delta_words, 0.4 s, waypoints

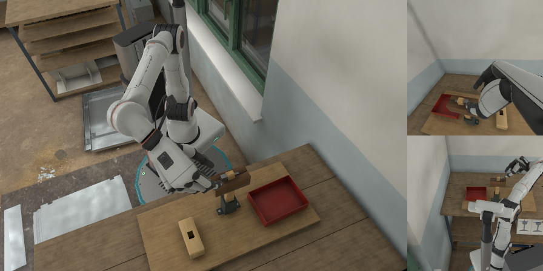R -4 714 436, 63 75 21, 32 0 -95, 27, tips 21 33 176, 21 100 178, 9 62 106, -14 57 94, -30 56 85. Camera 1031, -3 78 63, 100 4 0

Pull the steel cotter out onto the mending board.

R right 25 down 39 away 16 cw 2 open 1t500500500i500500500m500500500r499500500l500500500
